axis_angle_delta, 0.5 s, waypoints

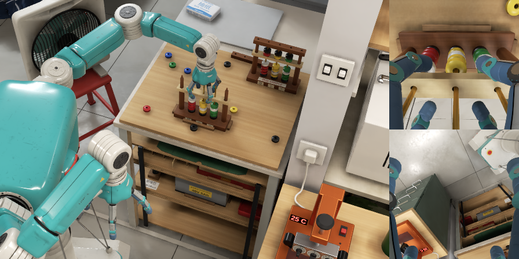R 349 -296 1197, 0 0 -100, 0 100 0, 126, tips 0 -73 123, 72 0 123, 0 72 123, -72 0 123. L 526 389 894, -2 0 -100, 89 46 -1, 63, tips 0 38 123, 38 0 123, 0 -38 123, -38 0 123. Base. Camera 543 -1028 2349, -2 65 -76, 100 6 3

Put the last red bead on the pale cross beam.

right position: 0.0 0.0 0.0
left position: 0.1 0.0 3.3; gripper: 6.2; thumb: 0.0 0.0 0.0; index: 0.1 0.0 0.0; middle: 0.0 0.0 0.0; ring: -0.1 0.0 0.0
base: 0.0 0.0 0.0
